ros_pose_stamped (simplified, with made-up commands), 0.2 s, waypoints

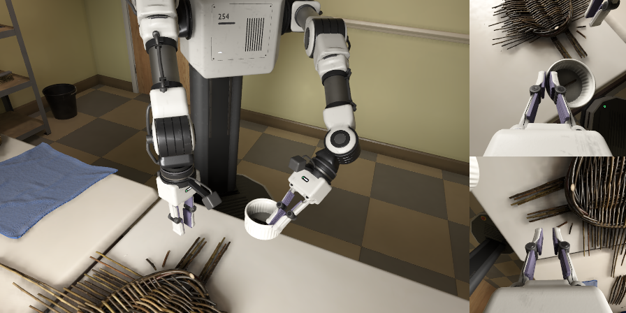R 647 -315 107, 1 4 -100, 51 -86 -3, 18. L 715 -127 117, 17 -72 -67, -97 -23 0, 7. Camera 1154 -412 628, -77 31 -56, 35 94 4
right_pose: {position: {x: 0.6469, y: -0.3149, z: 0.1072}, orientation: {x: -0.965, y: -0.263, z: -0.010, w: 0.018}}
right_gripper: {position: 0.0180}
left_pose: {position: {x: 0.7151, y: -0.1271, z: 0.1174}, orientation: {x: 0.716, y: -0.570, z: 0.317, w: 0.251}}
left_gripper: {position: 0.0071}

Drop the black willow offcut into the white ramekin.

right_pose: {position: {x: 0.6415, y: -0.3635, z: 0.0800}, orientation: {x: -0.973, y: -0.229, z: -0.007, w: 0.005}}
left_pose: {position: {x: 0.7148, y: -0.1270, z: 0.1180}, orientation: {x: 0.716, y: -0.569, z: 0.316, w: 0.252}}
left_gripper: {position: 0.0000}
